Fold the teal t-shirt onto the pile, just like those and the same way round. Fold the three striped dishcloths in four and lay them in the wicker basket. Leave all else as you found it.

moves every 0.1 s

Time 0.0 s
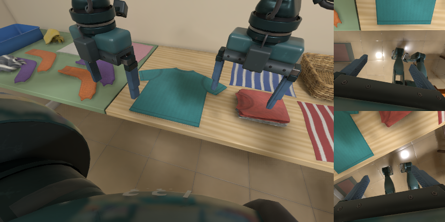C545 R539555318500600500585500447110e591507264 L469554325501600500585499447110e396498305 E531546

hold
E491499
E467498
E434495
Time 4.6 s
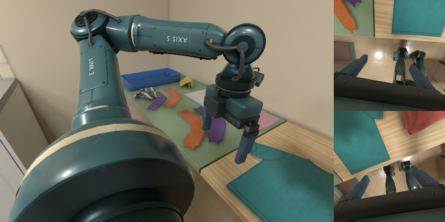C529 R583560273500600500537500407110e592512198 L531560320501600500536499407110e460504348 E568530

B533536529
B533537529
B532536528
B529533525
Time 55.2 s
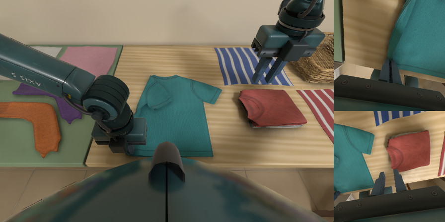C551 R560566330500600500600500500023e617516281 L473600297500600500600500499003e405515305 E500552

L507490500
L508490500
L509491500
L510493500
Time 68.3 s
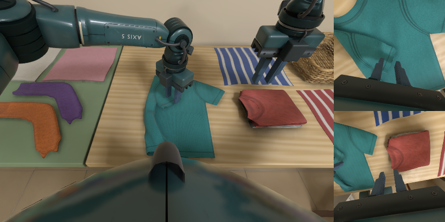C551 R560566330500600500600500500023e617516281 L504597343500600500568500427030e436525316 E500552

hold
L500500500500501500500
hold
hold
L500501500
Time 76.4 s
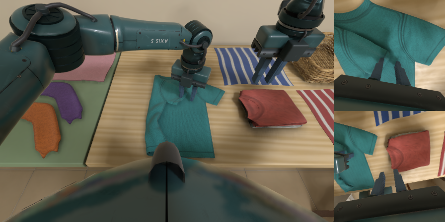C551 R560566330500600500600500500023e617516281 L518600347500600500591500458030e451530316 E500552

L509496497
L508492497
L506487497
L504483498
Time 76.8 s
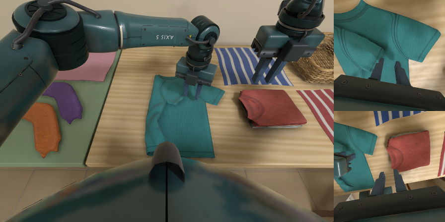C551 R560566330500600500600500500023e617516281 L521596346500600500591500458030e454528315 E500552

L503481499
L502482499
L501489499
hold
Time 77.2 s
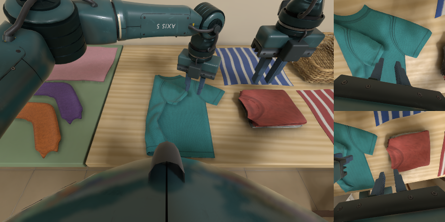C551 R560566330500600500600500500023e617516281 L521590346500600500591500458030e454525315 E500552

hold
hold
L499498494500498500500
L498495486500496500500
L498492477501494501500
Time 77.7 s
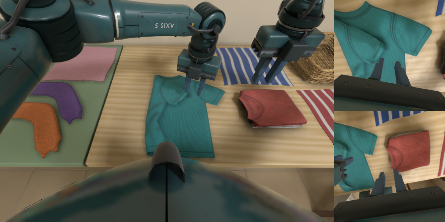C551 R560566330500600500600500500023e617516281 L521589343500600500592500460030e452524315 E500552

L499491469501493501500e491484499
L501492465500492501500
L501494465500491501497
L503497465500491500500
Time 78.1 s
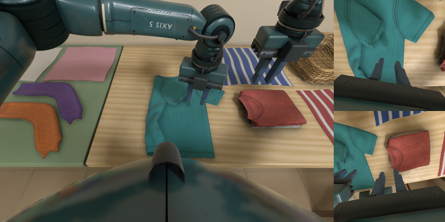C551 R560566330500600500600500500023e617516281 L521586329499600501596501471027e449518314 E500552

R500500501 L504497466500491500500
R497501504500502500500 L505499466500492501500
R495502507500504501500 L507500466500492501500
R492505512500507501500 L510503464500493501500
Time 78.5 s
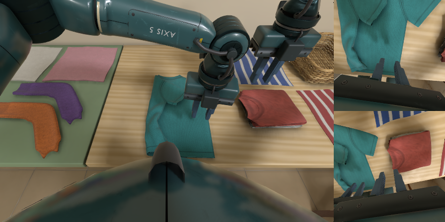C551 R559566332500600500600500497023e616516282 L523586314498600501599502484027e451515313 E500552

R489508516501510501503 L513506462500493501500
R488511518501511500500 L514510464500493500500e521497495
R489513518500511500500 L514513469500494500500
R490515517500512501500 L510518478500495501500
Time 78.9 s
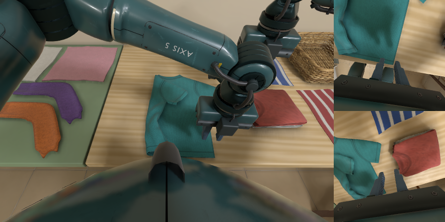C551 R554570339499600500598501482026e611517289 L528589299497600501600503493027e459513312 E500552

R490516516501512501500 L506522487
R491518514501511501500 L504521495500498500500
R492519514501511501500 L502518498
R493520513501511501500 L501510500
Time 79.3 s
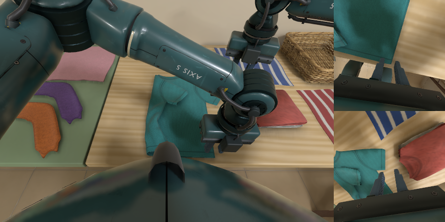C551 R551578345498600501594503465026e607519293 L530598295496600501600504497027e463518311 E500552

R493521512501511501500 L500504500
R494523510500510501500e492506508
R495524510500509501500
R496527509500508500500
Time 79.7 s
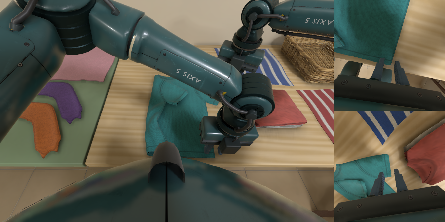C551 R548587350496600501587504451026e603522297 L530599295496600501600504497027e463518311 E500552

R496529508501507500500
R498526506501505500500
R499518504500503500500
R499509502500502500500
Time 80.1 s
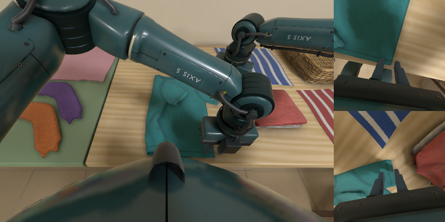C551 R547597353497600502583504445026e601527300 L530599295496600501600504497027e463518311 E500552

hold
hold
hold
R500500500
R501502500 L500502500
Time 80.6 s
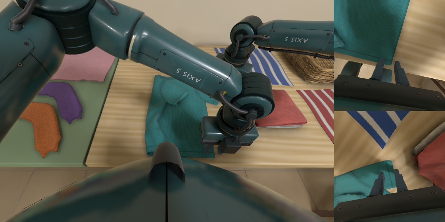C551 R547599353497600502583504444026e601527300 L530599296496600501600504497027e463518311 E500552

R501505499 L500505500
R501507499 L500506500
R501507499 L500506501
R501505500 L499505501
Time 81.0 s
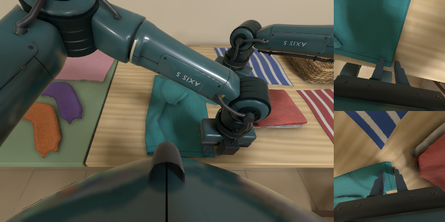C551 R547601352497600502583504444026e601528300 L530601296496600501600504497027e464519311 E500552

R500504500 L499503500
R500503500 L500502500
R500503500 L500503500
R500503500 L500503500
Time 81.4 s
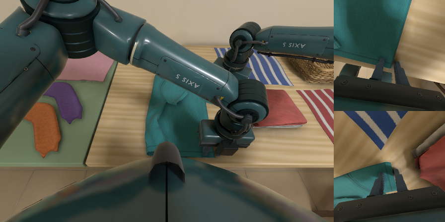C551 R547602353497600502583504444026e601529300 L529602296496600501600504497027e464520312 E500552

R500503500 L500503500
L500503500
L500503500
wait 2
R500503500500500500497 L499503500500500500496
R499503501
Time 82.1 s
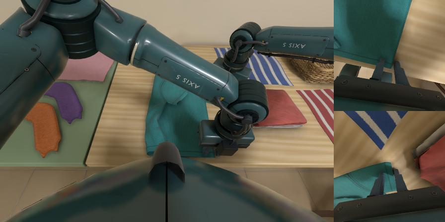C551 R547602353496600503583505444023e601529300 L529603296496600501600504497023e464520312 E500552

R498503501499500500493 L498502500500500499492
R498503501 L498502500
R498503501500500499493 L497503500499500500493
R498503501 L497502500
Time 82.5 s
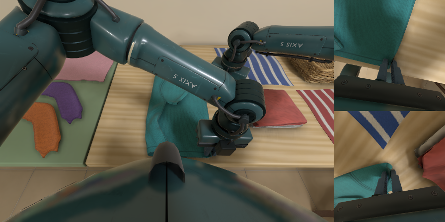C551 R546602353497600503583504444011e600529301 L528602296496600500600504497011e463520312 E500552

R499503501499500500497 L498502500500500500497
R498503501499500500500 L497502500
R498503501499500500497 L497503500500500499497
R498503502 L496503501
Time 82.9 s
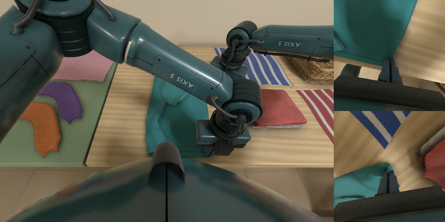C551 R545602354496600502583504444003e599529301 L527602296497600500600503497003e462520312 E500552

R498503501
L498502500
L498502500500500501500
hold
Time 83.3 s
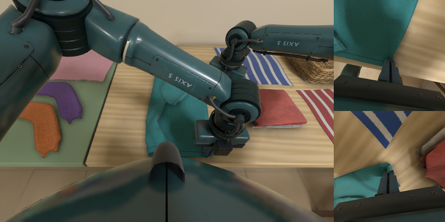C551 R545602354496600502583504444003e599529302 L527602296497600500600503497003e461520312 E500552

L499503501
hold
hold
R500503501500500500500
L499502500
hold
R500503500
L499503501
hold
R500502500
R500503500 L499502501
hold
hold
hold
L499503500
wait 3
L499502501
hold
hold
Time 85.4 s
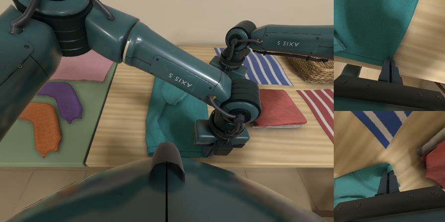C551 R545602354496600502583504444003e599529302 L527602296497600500600503497003e461520312 E500552

L499503500
hold
hold
hold
L499502501
hold
hold
L500503500
hold
hold
hold
L499502500
hold
hold
hold
L500503501
hold
hold
hold
L499502500
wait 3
L500503501
hold
hold
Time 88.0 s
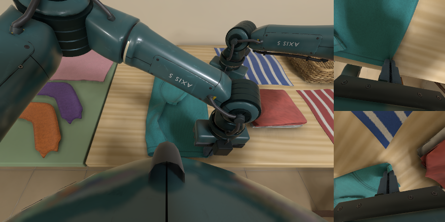C551 R545602354496600502583504444003e599529302 L527602296496600500600504497003e461520312 E500552

hold
R500504500 L500502500
hold
R500503500
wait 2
R499500500500498499500 L499501501500500499500
R499497500499497499500 L499499501500500498500
R497491500499495499500 L499497500500500497500
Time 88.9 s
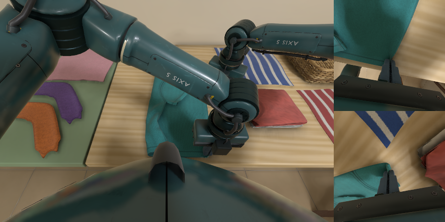C551 R545601354498600501584503446003e598529302 L527602296498600500600502497003e460519312 E500552

R496485501499494498500 L499494500500500497500
R493481500499492497500 L498492500500500496500
R490481501499491497500 L497491501500500495500
R488481501499491498500 L497491500500500495500
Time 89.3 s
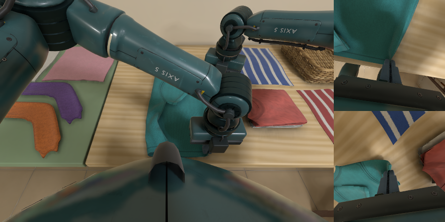C551 R541593354501600500590499457003e595526303 L526598296504600500600496497003e456518313 E500552

R487482500499491498500 L496491500500500495500
R484483500499491497500 L495492500500500495500
R482484501498491497500 L494493500499500495500
R481486501498491497500 L494494500499500495500
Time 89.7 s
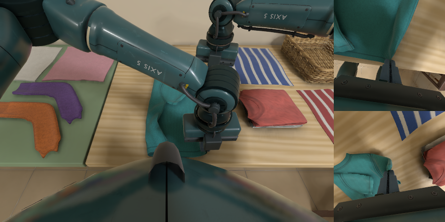C551 R534586355505600498595495469003e589522306 L523595296512599499599488497003e449516314 E500552

R480488501499491497500 L494494500500500495500
R479490500499490497500 L493495501500500495500
R478491501499491498500 L492496501500500495500
R477494501499491498500 L492497501500501495500
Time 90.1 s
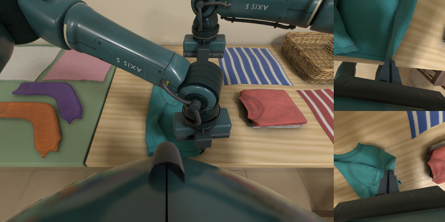C551 R525582355509600498598491483003e581520310 L520593296519598499598481497003e442516314 E500552

R476496501499491497500 L492497500500500495500
R476498500499490497500 L492499500500500495500
R477500500499491497500 L492500500500500495500
R477503501499491497500 L492501501500500495500
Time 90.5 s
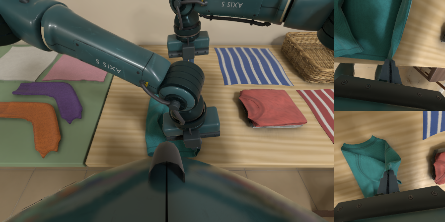C551 R515581355514599497599486496003e570520312 L517592296526596499596474497003e434517314 E500552

R477505501499491497500 L492502501499500495500
R479507501499491498500e474501504 L493503500499500495500
R480509501499491498500 L493504500500500495500
R481510501499490497500 L493505500500500496500
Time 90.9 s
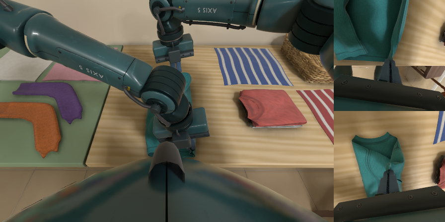C551 R506585356518598498598483510003e559521314 L514594296533594499594467497003e427519314 E500552

R481513500499490497500 L494506501500500496500
R483515501499491497500 L495506501500500495500
R486516501499491498500 L495507501500500495500
R488517500499491498500 L496508500500500495500
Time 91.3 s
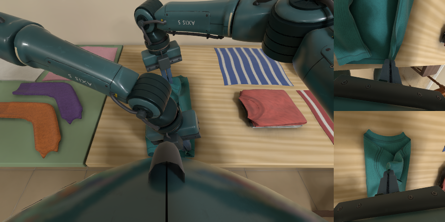C551 R499591356522598499595479524003e550525315 L512596296540592498592460497003e421522313 E500552

R490518500499491497500 L497508499500500495500
R492517500499491497500 L497508500500500495500
R495515500499492498500 L498507500500501496500
R497512501499495499500 L499506500500500497500
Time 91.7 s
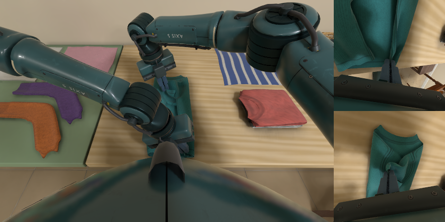C551 R497598356526597500590476535003e544529314 L511599296546589498589454496003e417527312 E500552

R498509500500496499500 L500504500500500498500
hold
R500501500
hold
hold
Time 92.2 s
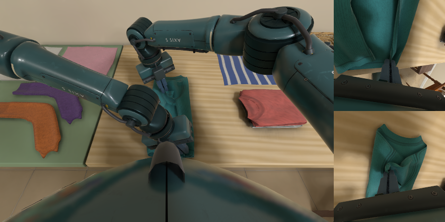C551 R496600356526596500589475538003e542531314 L511600296547588498588453497003e416528312 E500552

R500497501499501503509 L499498500500500506508e510487503
R500494501499503506520 L498496500500500512516
R500493500500504509500 L497496500501500515500
R500493499501504510531 L496497500501500516511
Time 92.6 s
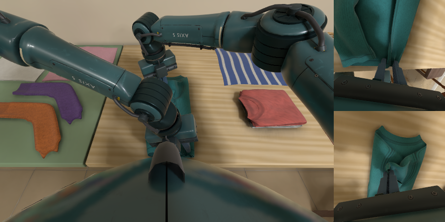C551 R496597356517599499593484534003e547530315 L510599296531595499595469496023e423522314 E500552

R502493498501506510500 L496498499500500516500
R504493497500507511538 L495499499500500516500
R505495496500507512500 L493500499500500516500
R505497496500507512530 L492501499500500514500
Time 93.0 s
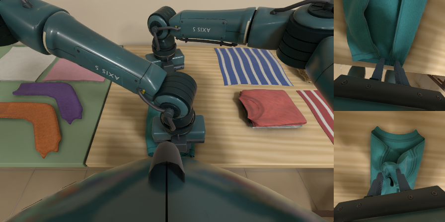C551 R498595355501600499597499525039e559529315 L507599296508600499600491496026e434517314 E500552

R505500496500506511500 L491501500500500510500
R505501496499505510517 L489501501501500507500
R504503497499504507500 L489500500
R504503499500503505500 L490499499500500501500
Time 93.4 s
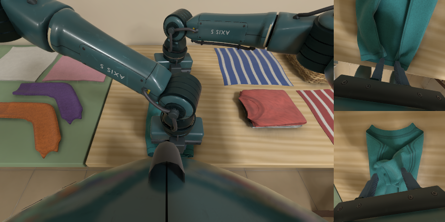C551 R499595353488599499598512517060e569530314 L503599296500600500600500496026e437515314 E500552

R502502500500501503500 L490495500
L490491500
L490486500
L489483500
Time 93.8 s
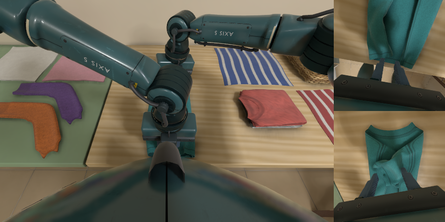C551 R500596353486599499598514517060e571531313 L498595296500600500600500496026e432513313 E500552

L489480500
L489479500e485487493
L490482499e487487493
L493486500
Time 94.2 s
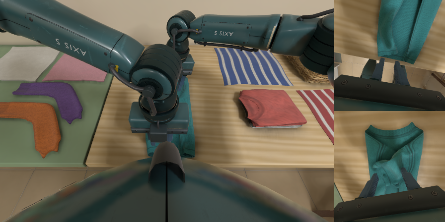C551 R500596353486599499598514517060e571531314 L494587296500600500600500496026e425507310 E500552

L497493500
L499498500
hold
hold
R504495497500502501497 L498500500499498499500
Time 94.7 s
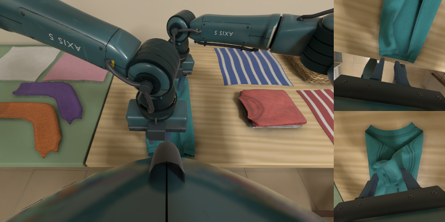C551 R500595353486599499598514517060e571531313 L494585296500600500600500496026e424506310 E500552

R509490495499504502500 L497500500499496498500
R515483493499507503494 L495500500499493497500
R519479490499509503492 L492500500499491496500
R520480487498511504500 L490501499499489495500
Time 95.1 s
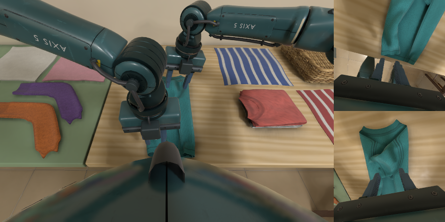C551 R507588350482598500598518506049e579528311 L491585296505600499600495508026e419507309 E500552

R520485485497512505500 L489501499499487495503
R520491484496514505500 L489500500499485494500
R519496483495515505495 L490500500499485494500
R517498482495515505500 L490500499498485494500
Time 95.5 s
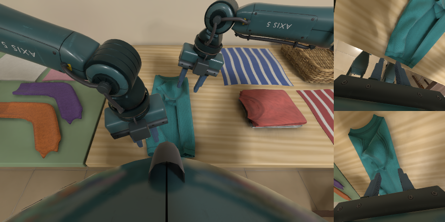C551 R515584343474597499595525484044e592527305 L487586296514599499595487529029e409509305 E500552

R516498482495515505500e525498484 L491500500498485493500e477501488
R515498482495515505500 L492500501498485493500e478502488
R514498482495516505495 L493500500499485494500
R513499482495515505500 L494500500499485494500
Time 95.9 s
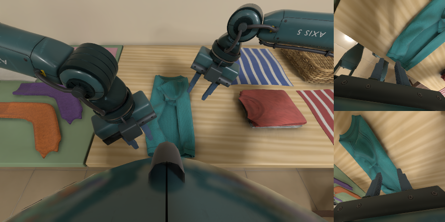C551 R521584335467594500587530461039e603527298 L483586296524597500584479549029e400510301 E500552

R511499481495515505500 L495500500498485493503
R509498481495515505500 L497500500498485493500
R507498482495515505495 L499501501498485494500
R505499482495515505500 L500501501498485494500
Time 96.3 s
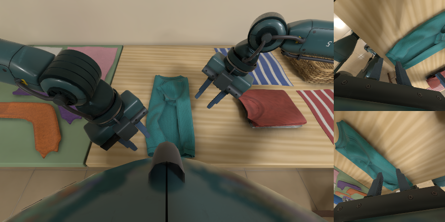C551 R525583327460592501574533441034e612528290 L482586296533594503569474567032e393513297 E500552

R503500482495516505500 L501500501497485494500
R500500482495516505500 L501500500495486494500
R498500482495515505500 L502501500494486494500
R496500482494514504500 L503502500494486493500
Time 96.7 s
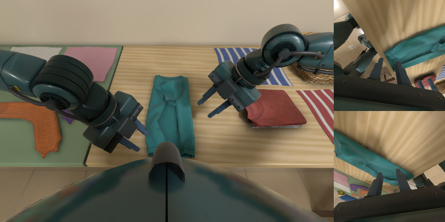C551 R525583319454589505556533424034e617529284 L483586296540591504551474582032e389517294 E500552

R495501482493515504497 L503503500495486493500e494507495
R494503482493515504500 L503504500495486494500
R493505481492514504500 L504504500494486494500
R493506480492514504500 L504505500494486494500
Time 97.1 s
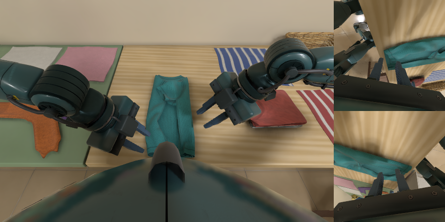C551 R522584312450587505536526410031e619530281 L485587296548588505530478593032e386520293 E500552

R492506480493515504500e502500496 L505506501494486493500
R491508479493515503500 L506507500495486494500
R491510480493514503500 L506508500495487494500e500509501
R491511480493514504500 L507511500495489496500
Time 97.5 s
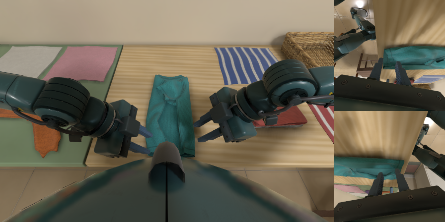C551 R518588303447585508514518403031e620531280 L487590296554584508510485598032e385524293 E500552

R490511482493513504500 L507514500495490497500
R488514484494510502500 L508515500496493498500
R485515487496506501500 L507514501498495499500
R486514491498503501500 L504509501499497500500
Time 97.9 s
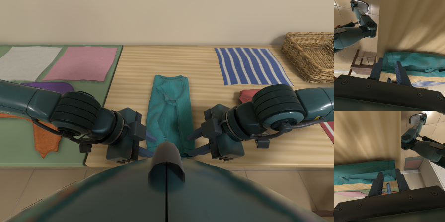C551 R512594297446583509501511401031e617535284 L490596296555583509500490599032e388530296 E500552

R489512494499502500500
R494507497 L500500500
hold
hold
R500501500
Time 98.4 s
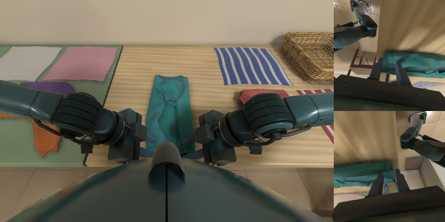C551 R510596296446584509500511401031e614538287 L490596296554583509500490599032e388531296 E500552

R500504501 L500503499
R500507501 L499507498
R501508502 L499509498
R501507502 L499508499
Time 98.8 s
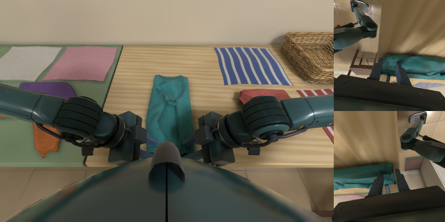C551 R510598296446584509500511401031e614539287 L490598296554583509500490599032e388533296 E500552

R500506501 L500505499
R500504500 L500503499
R500502500 L500502500
R500502501 L500502501
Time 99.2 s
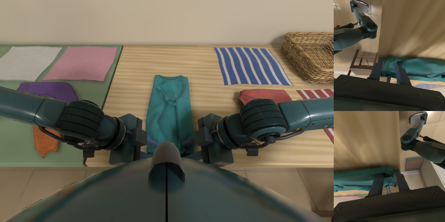C551 R510600296446584509500511401031e614540287 L490600295554583509500490599033e388534296 E500552

R500503501 L500502501
R500503500
hold
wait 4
R500502501500501500496 L500502501500500500495
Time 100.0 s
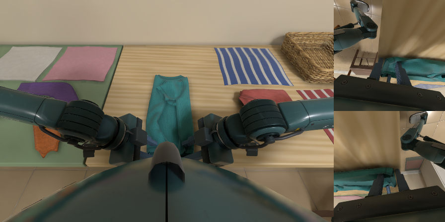C551 R510600297445583509500511401031e614540287 L490600296555583508500490600033e388534297 E500552

R500502502 L500502502
R500502503500500500492 L500502503500500501491
R500502504 L500501505
R500502503500500499493 L500501504500500500493
